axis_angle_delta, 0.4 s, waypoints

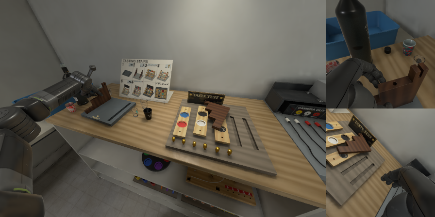R 404 -297 234, 9 2 -100, 96 27 9, 96, tips 15 -12 123, 21 106 124, 4 106 125, -13 107 122, -28 104 102. L 612 691 97, 55 -3 -83, -5 -100 0, 36, tips 16 -21 124, 23 -72 125, 6 -72 126, -10 -40 66, -22 -39 60. Base. Head 20 29. Camera 142 32 431, 76 30 -58, 34 -94 -4

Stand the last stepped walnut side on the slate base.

right position: 0.0 0.0 0.0; thumb: 0.0 0.0 0.0; index: 0.0 0.0 0.0; middle: 0.0 0.0 0.0; ring: 0.0 0.0 0.0; little: 0.0 0.0 0.0
left position: -1.0 -0.1 4.3; rotation: -0.11 0.05 -0.99 0.2; gripper: 3.6; thumb: 0.0 0.0 0.0; index: 0.0 0.0 0.0; middle: 0.0 0.0 0.0; ring: 0.0 0.0 -0.1; little: 0.0 0.0 0.0
base: 0.0 0.0 0.0
head: 0.1 0.0
